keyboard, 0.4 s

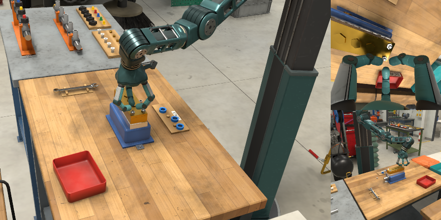R -41 671 1006, 10 99 -10, 26 -12 -96, 18, tips 0 -17 136, 15 9 136, -15 9 136. Base. Camera 807, 5 55 83, 100 -9 0

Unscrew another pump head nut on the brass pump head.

> f12 w1
